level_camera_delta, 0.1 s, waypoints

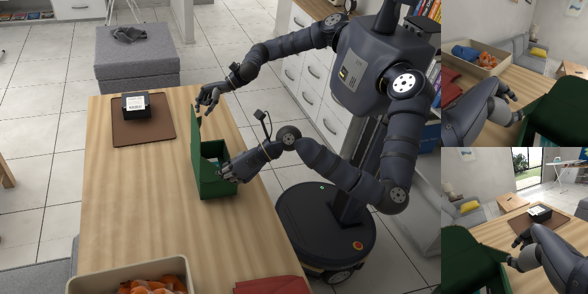R -47 738 1022, -36 70 -62, -86 0 50, 10, tips 15 29 125, 15 65 126, 6 44 74, -10 40 66, -22 39 59. L 25 737 722, -59 70 40, 57 0 82, 12, tips 16 -27 124, 15 -64 127, 7 -43 74, -10 -40 66, -22 -40 59. Base. Camera 927, 2 67 74, 100 -3 0

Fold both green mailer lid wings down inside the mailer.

R489522481500501500491t500507500i501493500m500500500r500500500l500500500 L488522515500501499490t499495500i500511498m500500500l500500500 B500500500
